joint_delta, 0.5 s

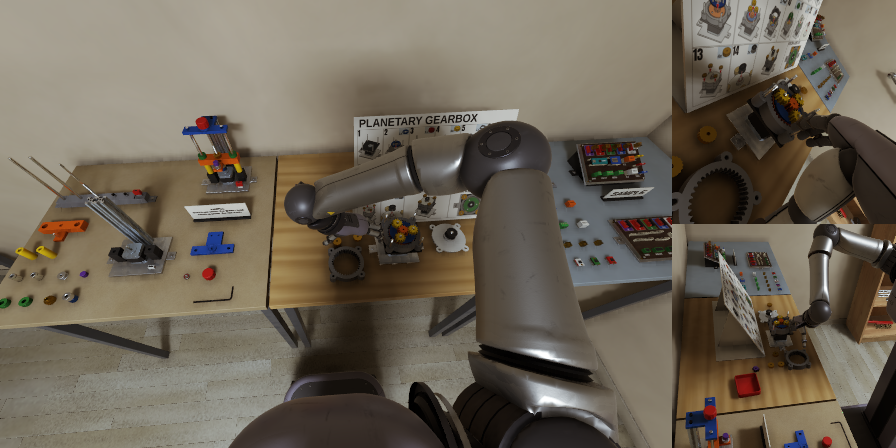R joints 108 16 55 104 90 94 -16, 438 -65 124, 0 0 -100, 14 -99 0, 81, tips 13 -23 96, 18 100 97, 3 101 99, -11 102 96. Torso joints 809. Base. Camera 121 -5 669, 55 -4 -83, -7 -100 0

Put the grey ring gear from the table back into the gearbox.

R416449481416512477577500t500501501i500500500m500500500r500500500 B500500500
